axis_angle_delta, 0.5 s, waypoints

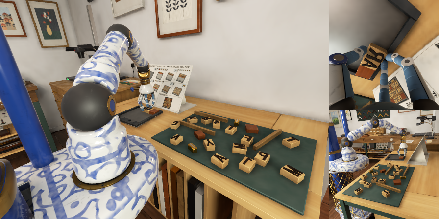R 508 404 34, 3 2 -100, 99 14 3, 34, tips 0 -51 146, 10 7 147, -11 7 148. Base. Camera -40 -371 372, 62 70 -36, 73 -68 -7

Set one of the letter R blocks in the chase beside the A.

position: 0.1 0.0 -0.1; rotation: 0.27 -0.92 0.28 0.1; gripper: 4.3; thumb: 0.0 -0.8 0.0; index: 0.3 0.1 0.0; middle: -0.1 0.2 0.1
base: 0.0 0.0 0.0
